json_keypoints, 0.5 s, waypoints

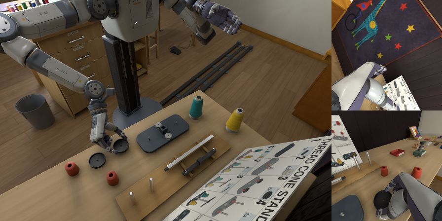R 477 -492 21, 60 22 -77, 35 -94 0, 39, tips 15 2 125, 15 67 126, 7 44 65, -10 41 57, -21 39 52. L 544 22 348, 62 -78 -2, -76 -61 22, 96, tips 15 12 123, 21 -106 124, 4 -106 125, -13 -107 122, -28 -104 102. Base. Camera 837 -660 601, -44 53 -73, 76 65 2
{"right": {"points": [404.0, -518.8, 112.6, 466.4, -464.9, 20.7, 486.7, -520.0, 20.8], "thumb": [15.1, 1.7, 124.6], "index": [14.7, 67.1, 125.6], "middle": [6.8, 43.7, 64.8], "ring": [-9.6, 40.8, 57.4], "little": [-21.1, 39.5, 52.2]}, "left": {"points": [469.6, 116.4, 350.7, 500.2, -12.9, 360.9, 588.4, 57.9, 335.2], "thumb": [15.0, 12.0, 123.1], "index": [21.1, -105.6, 124.2], "middle": [4.0, -106.2, 125.3], "ring": [-12.6, -106.9, 121.5], "little": [-28.2, -104.4, 102.2]}, "base": [0.0, 0.0, 0.000]}

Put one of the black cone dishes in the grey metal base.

{"right": {"points": [444.0, -454.6, 152.4, 510.4, -409.6, 60.5, 524.4, -451.3, 60.6], "thumb": [15.4, 20.7, 124.4], "index": [17.4, 49.9, 120.2], "middle": [6.8, 44.7, 62.4], "ring": [-10.6, 41.9, 56.3], "little": [-21.1, 40.4, 51.6]}, "left": {"points": [469.3, 116.7, 350.9, 499.8, -12.6, 361.2, 588.0, 58.2, 335.5]}, "base": [0.0, -0.1, 0.000]}
